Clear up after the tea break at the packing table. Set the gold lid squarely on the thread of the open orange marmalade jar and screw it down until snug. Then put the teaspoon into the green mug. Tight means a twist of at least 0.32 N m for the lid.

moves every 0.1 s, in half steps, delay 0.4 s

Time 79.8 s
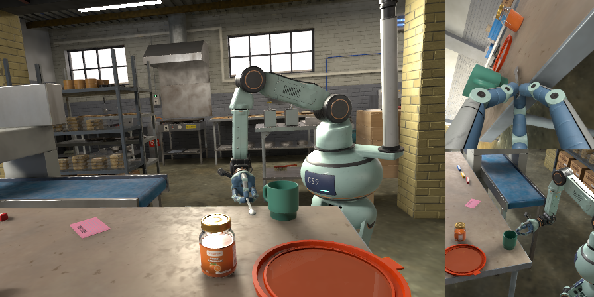C509 R515581474503519402499598519000t500490646i506504646m494503646e527483535

R503430466535500500500
R504430464535502500500i491495495m510494494
R508430465535502500500t500506497i495497497m507496496
R509428467535502500500
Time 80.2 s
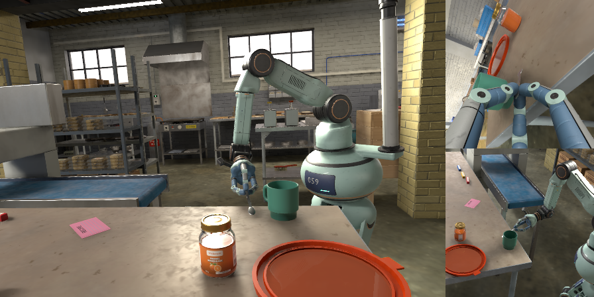C509 R514571469502534406500594534000t500490646i506503646m494503646e535469531

R511428470535500500500
R515430469535500500500
R519430469535502500500
R525432471535502500500
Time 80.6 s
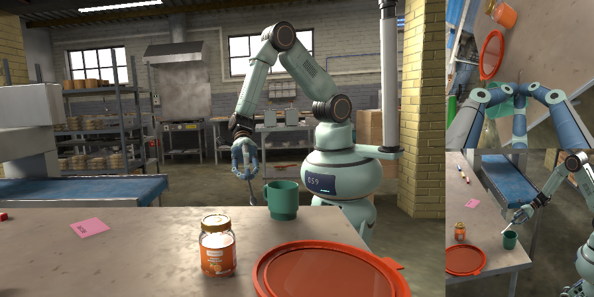C509 R516555460501561420500580561000t500490646i507504646m494504646e559443528

R531432472537502500500
R540440476537502500500
R549452482533502499500
R557472492527502498500
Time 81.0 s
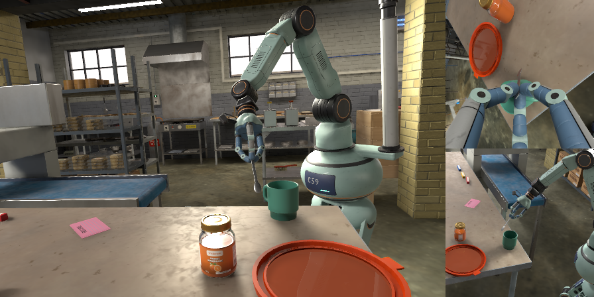C509 R520540454500579439500561579000t500490646i507504646m494504646e576433528

R560488499521502498500
R551500503
R536506502i494496496m507495495
R518506502
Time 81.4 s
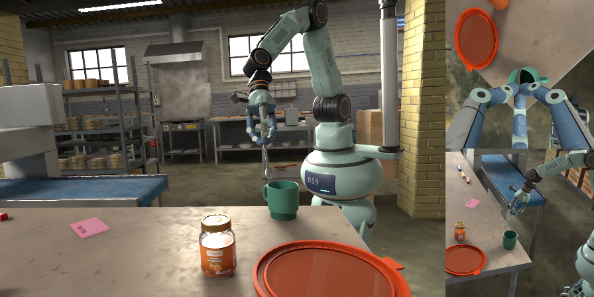C509 R529530451499591458501542591000t500490646i507504646m494504646e584430529

hold
hold
hold
R500512502
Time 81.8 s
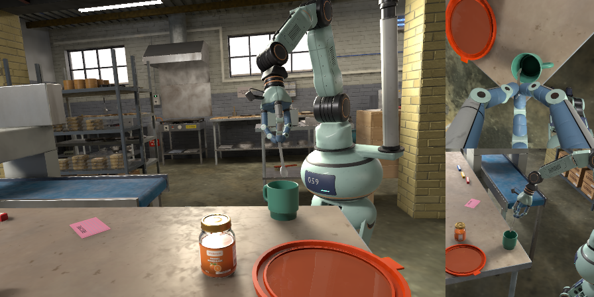C509 R538530452499593464502536593000t500490646i507504646m494503646e589428530

R499526504
R497542505
R497554505498500500500
R497564503496500501500
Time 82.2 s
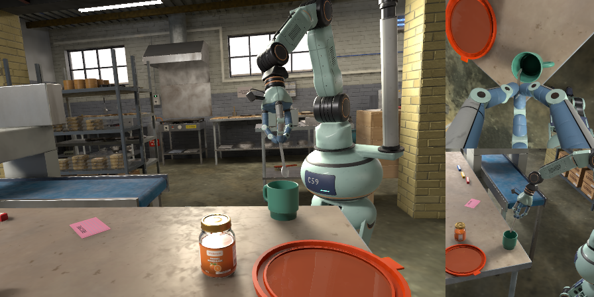C509 R538530452499593464502536593000t500490646i507504646m494503646e589427530

R497564503496500501500i494497497m507494495
R499558504
R499550504496500501500
R500538502
